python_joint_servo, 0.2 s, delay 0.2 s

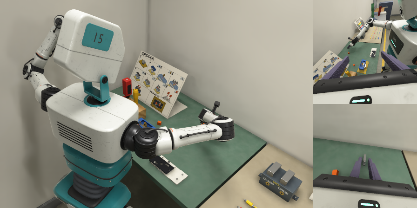R joints 91 44 -120 83 -144 45 92, 691 -361 51, 72 -22 -66, -29 -96 0, 25. L joints 74 67 -22 104 -41 92 -26, 350 206 463, 7 -86 -50, -100 -8 1, 128. Torso joints 405. Base. Camera -569 -616 1068, 71 39 -59, 51 -86 4
right.servo_j([1.597, 0.776, -2.100, 1.449, -2.512, 0.790, 1.599])
right.gripper.move(0.025)
left.servo_j([1.291, 1.168, -0.388, 1.823, -0.724, 1.612, -0.454])
left.gripper.move(0.128)
torso.move(0.405)
base.move(0.000, 0.000, 0.000)

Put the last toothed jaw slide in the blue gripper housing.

right.servo_j([1.573, 0.739, -2.109, 1.367, -2.503, 0.741, 1.596])
left.servo_j([1.311, 1.158, -0.393, 1.813, -0.726, 1.621, -0.443])
torso.move(0.401)
